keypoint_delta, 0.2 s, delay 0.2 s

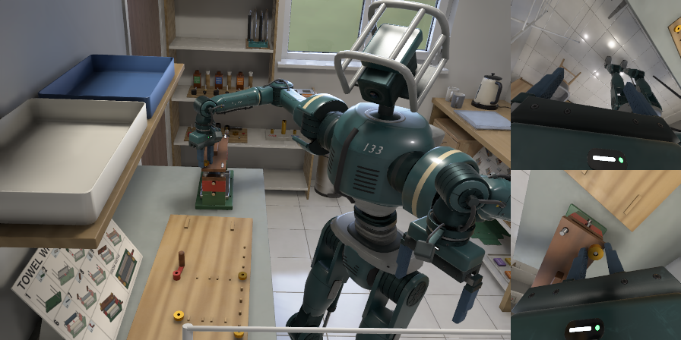R -148 691 1358, 0 100 0, -66 0 -76, 32. L 322 516 554, 0 100 0, -53 0 85, 110. Base. Camera 887, 2 47 88, 100 -4 0

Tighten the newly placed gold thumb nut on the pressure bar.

R500499500477500478524500523 L500500500
